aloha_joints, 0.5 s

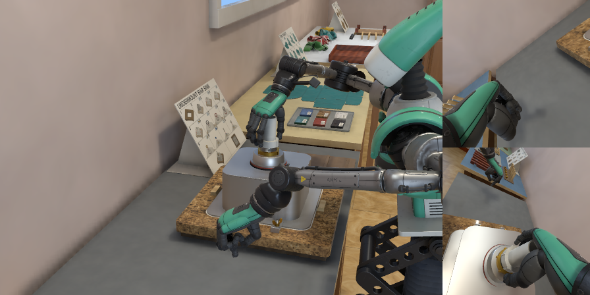R joints 105 47 -75 119 91 -69 16, 445 -26 1012, -1 -1 -100, 53 85 -1, 67, tips 15 5 124, 21 87 125, 4 87 125, -12 88 122, -28 89 109. L joints 62 113 -59 130 76 -43 36, 421 415 904, 1 0 -100, -100 -9 -1, 0, tips 22 -44 81, 17 -48 125, 6 -43 75, -10 -40 66, -22 -38 60. Torso joints 189. Base. Camera 168 1330 1513, 28 -89 -36, -95 -30 0
[1.078, 1.980, -1.033, 2.263, 1.329, -0.754, 0.627, 0.00, 0.022, -0.044, 0.081, 0.017, -0.048, 0.125, 0.006, -0.043, 0.075, -0.010, -0.040, 0.066, -0.022, -0.038, 0.060, 1.830, 0.821, -1.313, 2.071, 1.588, -1.206, 0.282, 0.70, 0.015, 0.005, 0.124, 0.021, 0.087, 0.125, 0.004, 0.087, 0.125, -0.012, 0.088, 0.122, -0.028, 0.089, 0.109, 0.189, 0.000, 0.000, 0.000]

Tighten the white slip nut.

[1.076, 1.978, -1.036, 2.262, 1.323, -0.752, 0.630, 0.00, 0.021, -0.044, 0.081, 0.017, -0.048, 0.125, 0.006, -0.043, 0.074, -0.010, -0.040, 0.066, -0.023, -0.038, 0.060, 1.709, 0.602, -1.205, 1.638, 2.091, -1.542, -0.944, 0.69, 0.015, 0.005, 0.125, 0.021, 0.088, 0.125, 0.004, 0.088, 0.126, -0.012, 0.088, 0.122, -0.028, 0.089, 0.109, 0.191, 0.000, 0.000, 0.000]
